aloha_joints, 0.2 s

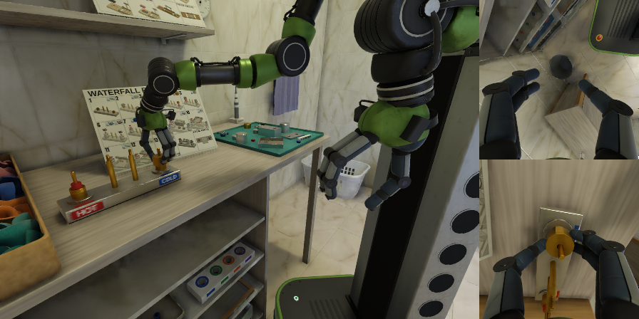R joints -14 17 72 -28 -64 -129, 608 -132 76, -4 3 -100, -86 50 5, 32, tips 0 -25 144, 12 24 146, -12 24 146. L joints 0 -44 136 0 -110 0, 210 220 132, 37 0 -93, -93 0 -37, 60, tips 0 39 145, 12 -38 146, -12 -38 146. Torso joints 768. Base. Camera 393 521 314, -4 -93 -36, -100 5 -2
[0.001, -0.768, 2.369, 0.002, -1.914, -0.005, 0.47, 0.000, 0.039, 0.145, 0.012, -0.038, 0.146, -0.012, -0.038, 0.146, -0.244, 0.302, 1.262, -0.487, -1.116, -2.251, 0.26, 0.000, -0.025, 0.144, 0.012, 0.024, 0.146, -0.012, 0.024, 0.146, 0.768, 0.000, 0.000, 0.000]

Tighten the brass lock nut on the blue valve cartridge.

[0.001, -0.768, 2.369, 0.001, -1.913, -0.005, 0.48, 0.000, 0.039, 0.145, 0.012, -0.039, 0.147, -0.012, -0.039, 0.147, -0.281, 0.409, 1.103, -0.658, -1.455, -1.625, 0.14, 0.000, -0.002, 0.136, 0.012, 0.006, 0.140, -0.012, 0.005, 0.140, 0.768, 0.000, 0.000, 0.000]
